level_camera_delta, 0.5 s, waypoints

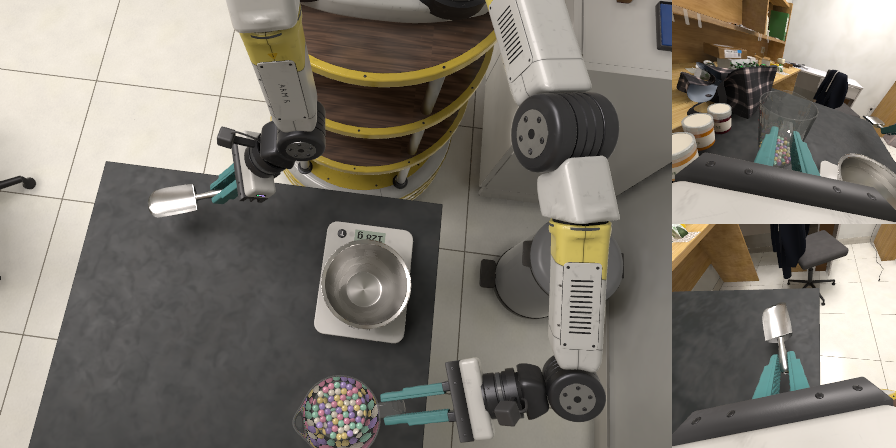R -209 929 323, -62 77 -12, -18 0 98, 15. L 91 854 -52, -93 34 -13, -14 0 99, 22. Camera 1745, 1 96 27, 100 -1 0

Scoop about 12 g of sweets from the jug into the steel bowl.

R500494500500500500486 L500499500499499501478
